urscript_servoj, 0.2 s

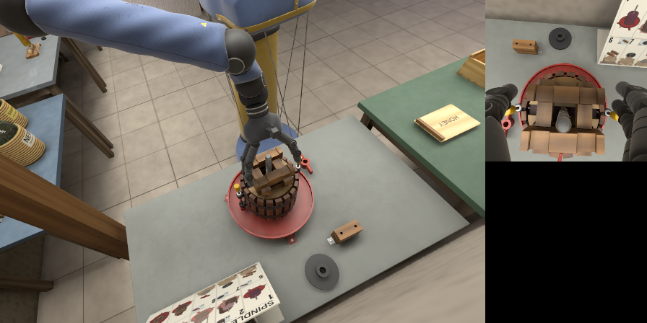R joints 97 66 -115 127 -59 -33 -122, 677 -382 1039, 46 -3 -89, -8 -100 0, 146, tips 0 -85 177, 15 84 178, -15 84 178. Torso joints 879. Base. Camera 993 -583 1631, -54 18 -82, 47 87 -11
servoj([1.6844, 1.1509, -2.0116, 2.2151, -1.0256, -0.5838, -2.1285])
rq_move(10)
set_thumb([0.000, -0.085, 0.177])
set_index([0.015, 0.084, 0.178])
set_middle([-0.015, 0.084, 0.178])
set_torso([0.879])
set_base([0.000, 0.000, 0.0000])

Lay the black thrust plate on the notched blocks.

servoj([1.7060, 1.1468, -1.9970, 2.2115, -1.0591, -0.5545, -2.1087])
rq_move(35)
set_thumb([0.000, -0.075, 0.177])
set_index([0.015, 0.075, 0.178])
set_middle([-0.015, 0.075, 0.178])
set_base([0.000, 0.000, -0.0005])
